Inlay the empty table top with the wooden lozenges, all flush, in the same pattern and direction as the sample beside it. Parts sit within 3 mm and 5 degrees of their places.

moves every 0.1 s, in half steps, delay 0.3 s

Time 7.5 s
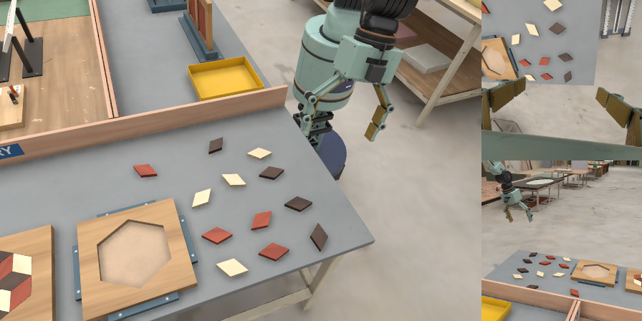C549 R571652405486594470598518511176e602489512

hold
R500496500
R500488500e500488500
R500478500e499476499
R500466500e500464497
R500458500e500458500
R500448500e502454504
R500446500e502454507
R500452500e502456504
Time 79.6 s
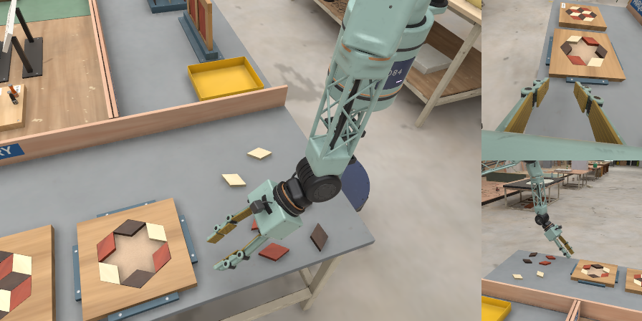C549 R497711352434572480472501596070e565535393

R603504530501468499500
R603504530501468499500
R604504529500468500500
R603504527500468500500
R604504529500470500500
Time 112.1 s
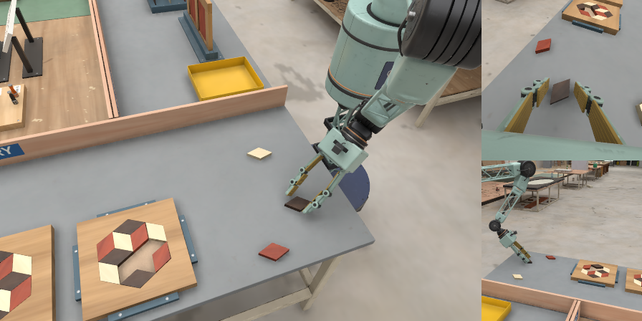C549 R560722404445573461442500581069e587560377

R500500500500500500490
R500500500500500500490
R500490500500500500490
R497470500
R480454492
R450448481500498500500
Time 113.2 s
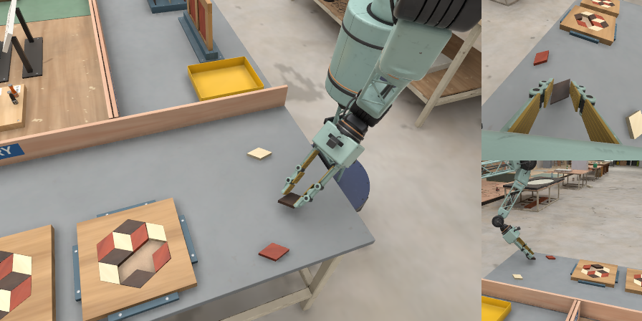C549 R551712400444573460441499581046e577545384

R398478463497492500500
R397482464499492499500
R398484463499492499500
R397486464499492499500
R395490463499492499500
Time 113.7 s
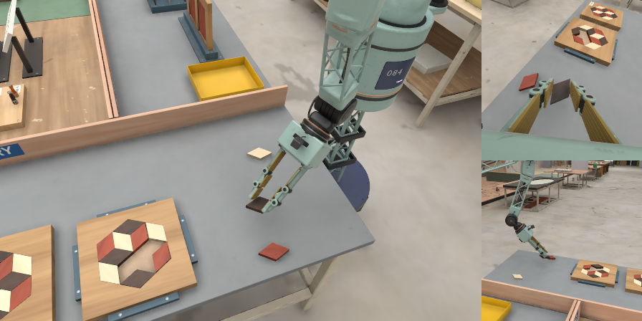C549 R525705390447573457436499577046e553529403

R397492461500490500500
R398494463499492501500
R398498463497492500500
R398500463499492499500
R397500461500492500500
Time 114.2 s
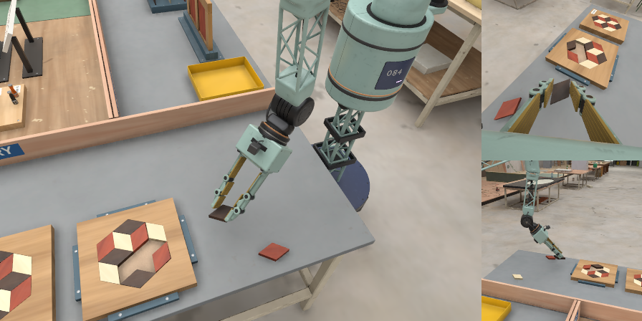C549 R500703381451574454431500573046e537522418

R398500463499494501500
R401500463497494500500
R407500465497494500500
R420498469
R434500474499498501500
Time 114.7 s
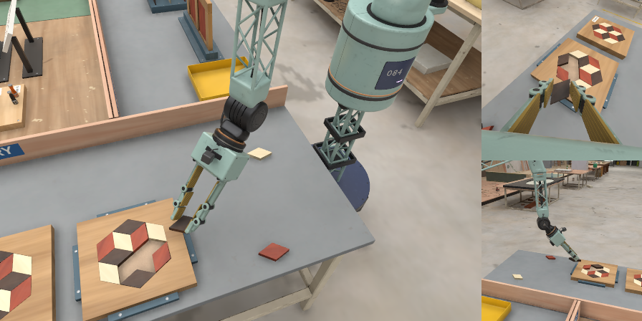C549 R470702370455574450426500567046e526524428

R451500479
R467500486
R483500492497500503500
R493500496
R500502497499500501500
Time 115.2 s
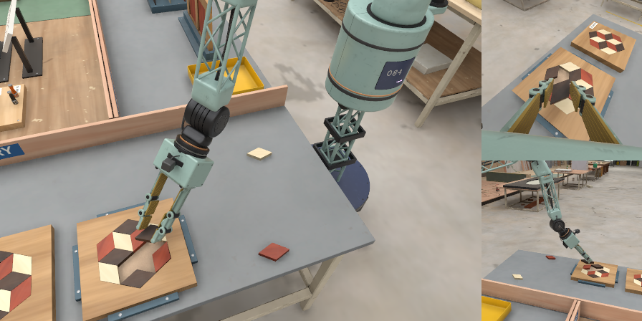C549 R450702363457574449424501564046e519529433

hold
hold
R500500500
hold
hold
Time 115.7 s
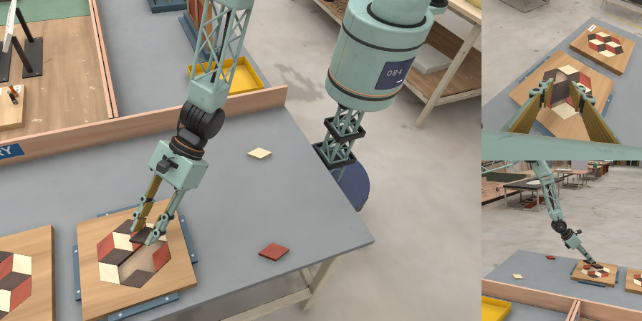C549 R448702362456573448423500564046e519531434

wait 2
R499518499497498506500
R496538499496498513500
R496552499494498516500
R500548500494500516500
R503534503495502512500
R501524501497502509500
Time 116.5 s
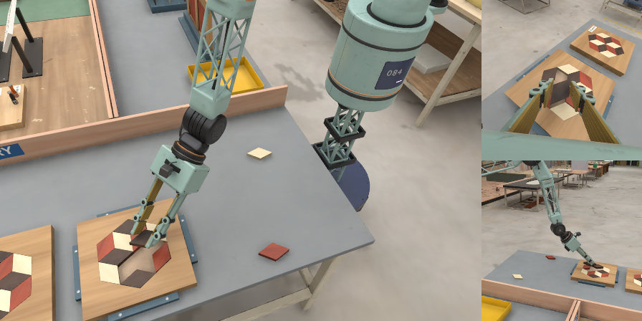C549 R447707362454570446423497563046e518535433

R500514500
R501512499
R506510500
R509506503
R507506501501500496500
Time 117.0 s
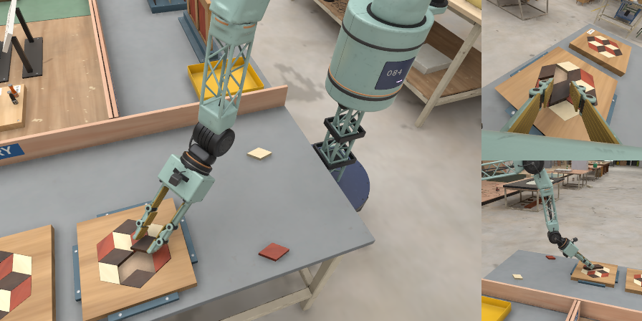C549 R447714362448565444423493564046e516546430

R503508500504500490500
R497508500505500486500
R496506502505498486500
R496506502504498487500
R497504500504500490500
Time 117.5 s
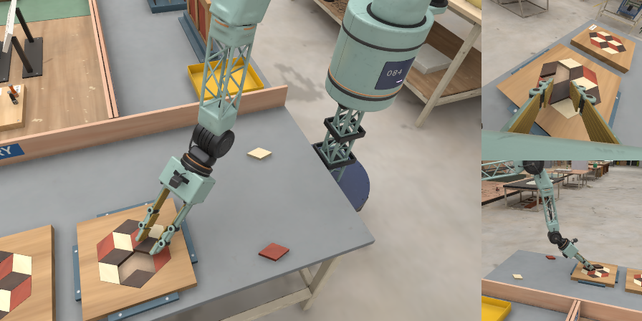C549 R448716362450567445423495564046e516546429

R499502501503500494500
hold
hold
R500500500500500500510
R500500500500500500505
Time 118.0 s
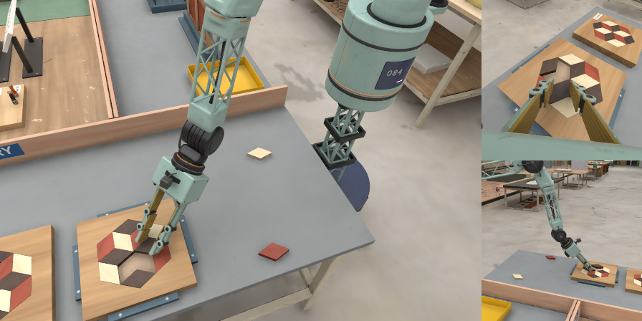C549 R448718362457574448423500563046e515544431

hold
hold
R500498500
R504482504500502500500
R512466514500504500514
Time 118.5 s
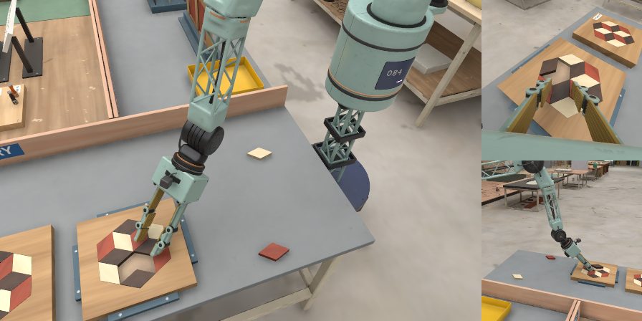C549 R448718362457573447423500563056e515545431

R533462538500512500500
R553474560501518499500
R568488577500524500500
R574498582501530501500
R574506585503532500500
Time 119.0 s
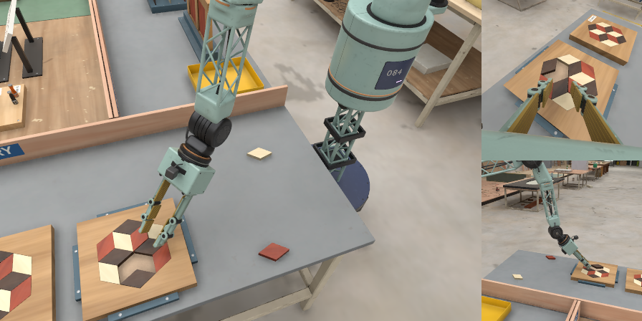C549 R452712368454573450427501568051e517538432

R574506585503534500500
R574504585503538500500
R575504583503540500500
R575504583504540498500
R573506586506542500500
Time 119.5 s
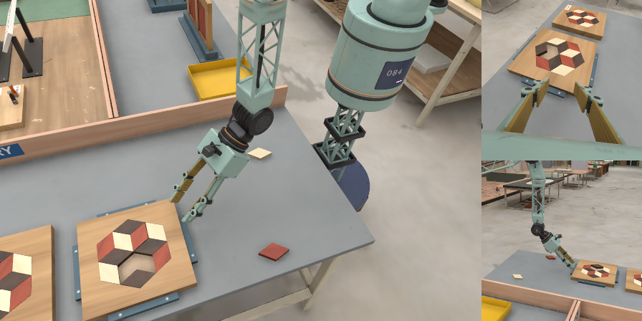C549 R471711389443573462447502585070e524531427

R572506584506542500500
R574504582504542501500
R573504584504542501500
R574504585504542501500
R575504586506542500500
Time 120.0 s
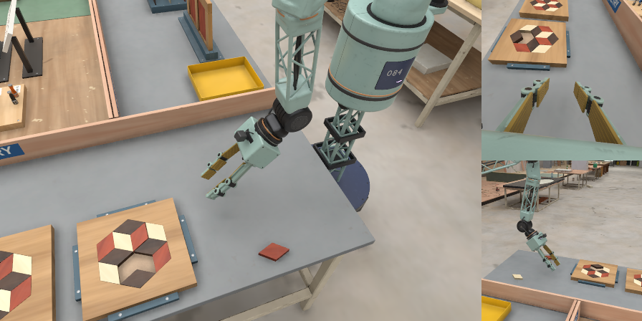C549 R490711411435574484478502598070e535531416

R575504586506542500500
R575504586506540500500
R575504586504538498500
R574506588504536498500
R573510584503532500500
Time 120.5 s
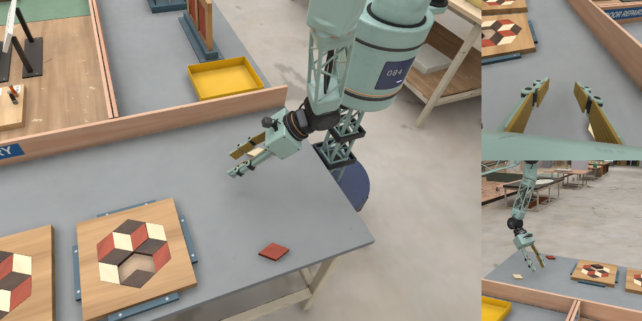C549 R509712433433574507512502599070e548534404

R562522574504526501500
R550532560504522498500
R531538537504514498500
R515538516
R506530505
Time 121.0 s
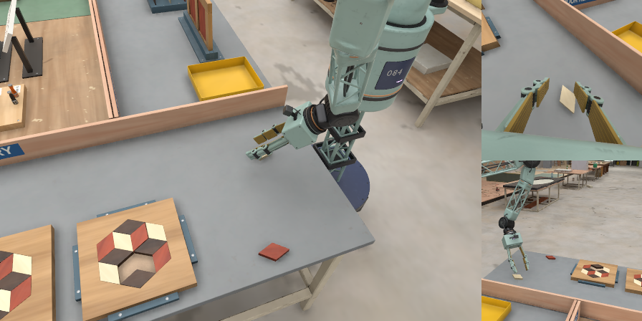C549 R527715453437574524537502593070e557541396

R501518501501502499500
R501508501
hold
hold
hold
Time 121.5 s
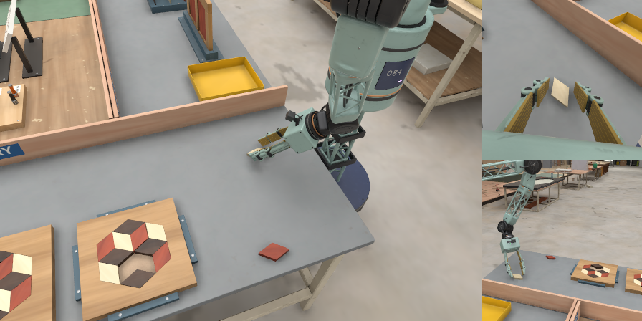C549 R530722457439574528542500591070e558551392

hold
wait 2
R500500500500500500460
R500500500500500500460
R500500500500500500460
R500500500500500500460
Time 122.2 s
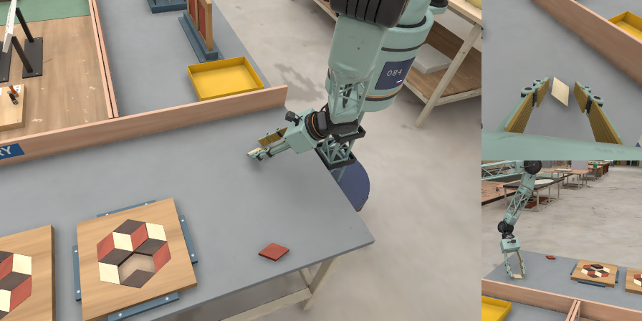C549 R530722457439574528542500591070e558551392

R500500500500500500460
R500500500500500500490
R500500500500500500490
R500500500500500500490
R499490499
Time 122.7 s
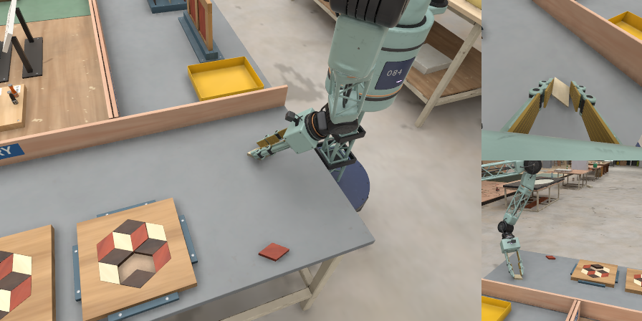C549 R530722457439574528542500591046e558551392

R497470497
R487454482500492500500
R467446459500478500500
R451454438500468500500
R444466429500464500500
R442476430499462501500
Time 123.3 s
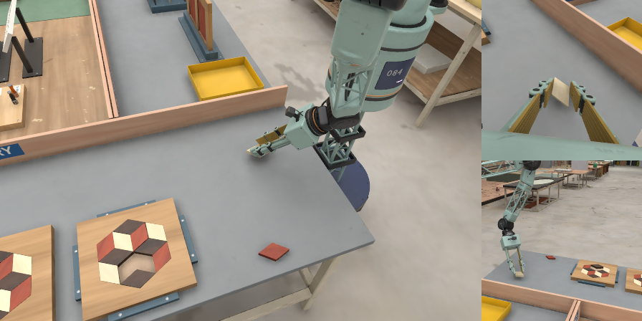C549 R529717455438574526540500592046e558545394

R447480434497458503500
R449482437496458502500
R452484440496458502500
R453486442497458500500
R455488445497458500500
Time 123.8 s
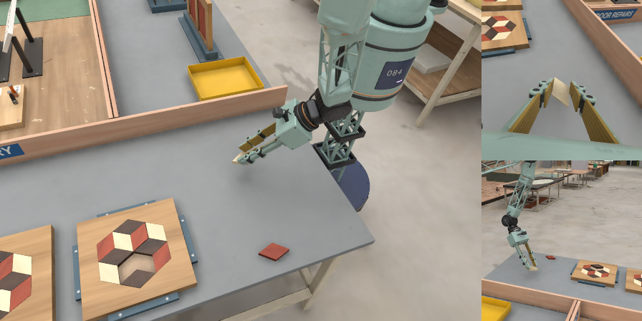C549 R514707437433574505506499600046e551532402

R455488445497458500500
R455490445496458499500
R457492446496458499500
R456494448496458499500
R457496449496458499500
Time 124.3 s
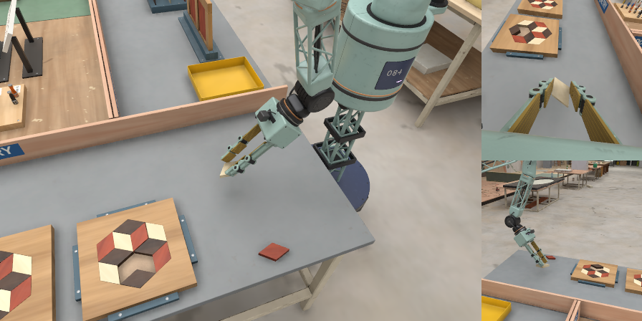C549 R502704422435574482471498596046e539527414

R458496448497458497500
R458496448497458497500
R456498448497458497500
R457500449497458497500
R457500449497458497500
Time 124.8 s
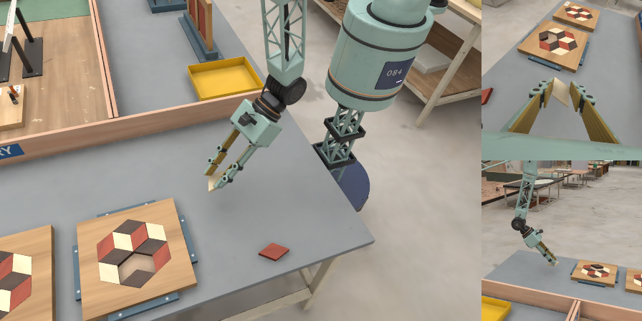C549 R491702408446574461440498580046e526523429

R458500448497458497500
R457500449497458497500
R456500448497458497500
R456500448497458497500
R456500448499460499500
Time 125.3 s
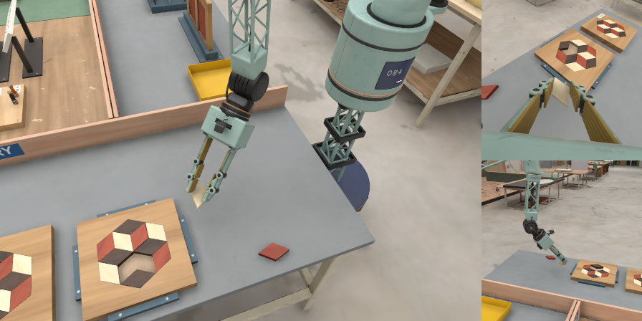C549 R481702396462575445418499557046e516521443

R457502449497464500500
R458502448497466500500
R458502448497466500500
R457500449497468500500
R457502446497468500500
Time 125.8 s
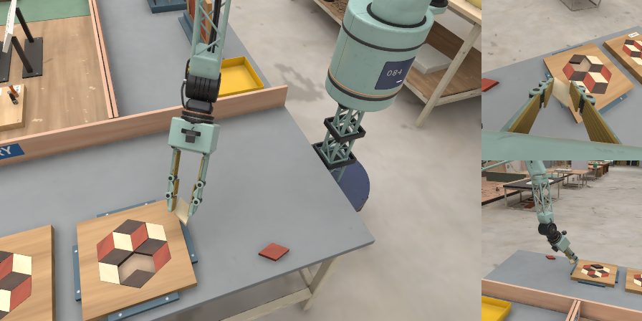C549 R468702380486575435402500521046e509524452

R455502442497468500500
R454502441499468501500
R449500437497470503500
R450500437496472502500
R454502441496478502500
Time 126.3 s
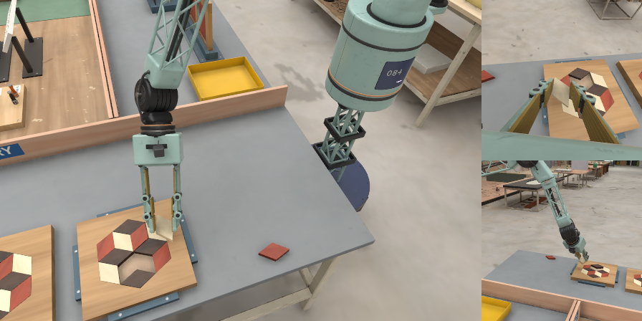C549 R457702366508575434401501490046e504536453

R466502452496484502500
R476502464494490503500
R486500476496496502500
R494500489
R500500497
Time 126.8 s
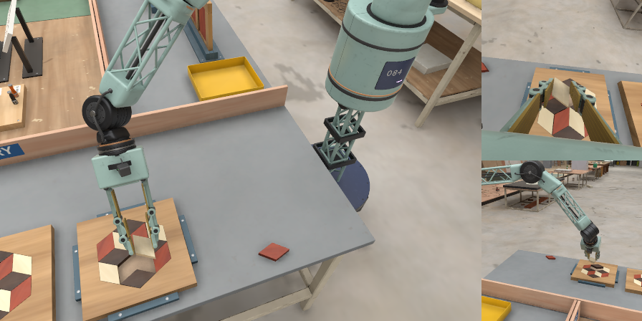C549 R446702354522575438405502468046e500556449

R500502500499500501500
hold
R500500500
hold
hold
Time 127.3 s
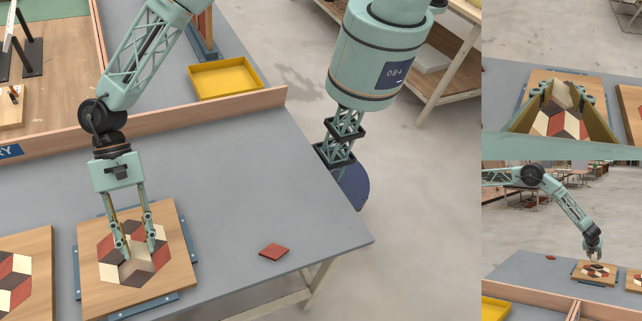C549 R444702350523574437406500466046e500560448

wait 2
R500514500504498504500
R500528497507498510500
R500536497
R500534500504500504500
R500532500506500505500
R503528497507500510500
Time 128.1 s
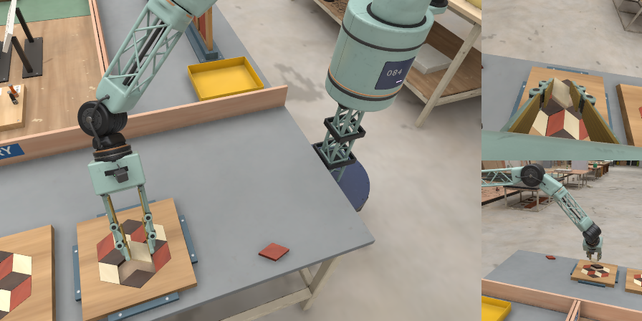C549 R444704350522576439407498464046e501561447

R503520497507500510500
R500516500505502507500
R500514500503500503500
R501510499
R503506497
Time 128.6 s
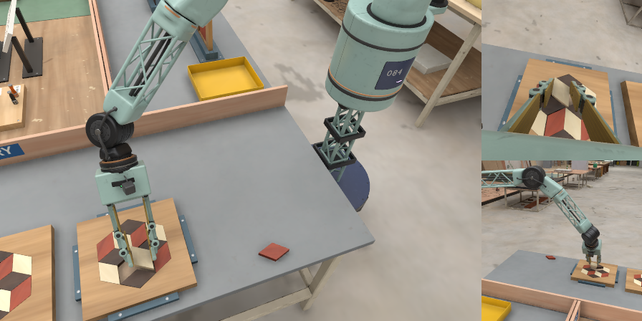C549 R444712350518580442407495464046e502563444

R505508494
R504508496497502497500
R500508500494500495500
R497508503490500490500
R499510504490500488500
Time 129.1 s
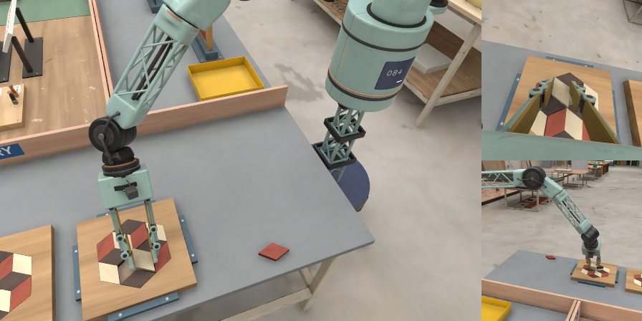C549 R445715349517581444407494464046e503565443

R497508503490500488500
R497504503491500492500
hold
hold
hold
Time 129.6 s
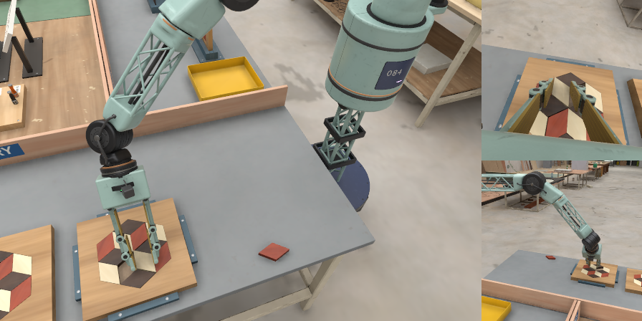C549 R445717350523576439407499464046e500573446

hold
R500500500500500500510
R500500500500500500505
hold
hold
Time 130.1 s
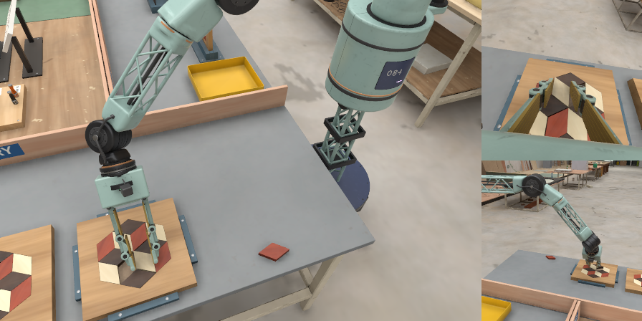C549 R445717350524574437406500465046e499574447

R501498501
R509482503500502500500
R520466502500506500519
R543466504499514499500
R567478507500520497500
